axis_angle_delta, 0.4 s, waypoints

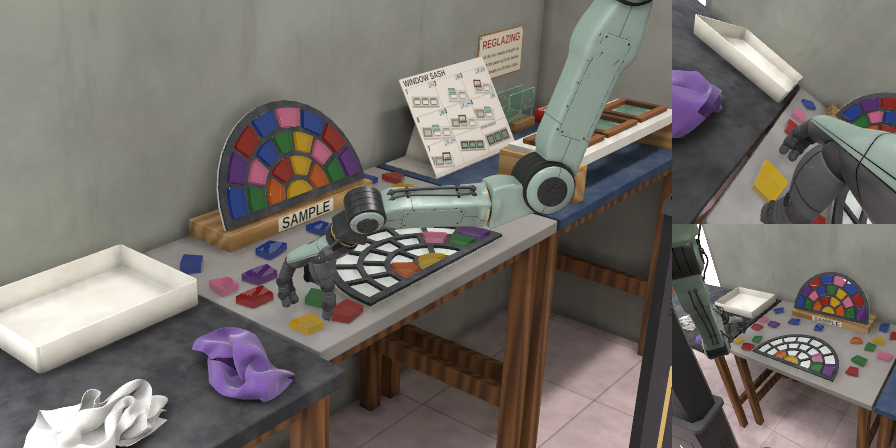R 550 302 53, 0 -1 -100, 99 -15 0, 77, tips 20 8 149, 31 104 150, 8 104 150, -13 48 79. Base. Camera -359 1708 927, 48 -79 -39, -86 -52 1

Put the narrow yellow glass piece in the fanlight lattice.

position: 0.0 0.1 -0.7; rotation: 0.71 -0.20 -0.67 0.5; gripper: 7.5; thumb: 0.0 0.3 0.0; index: 0.0 -0.1 0.0; middle: 0.0 -0.2 0.0; ring: 0.0 0.0 0.0
base: 0.0 0.0 0.0
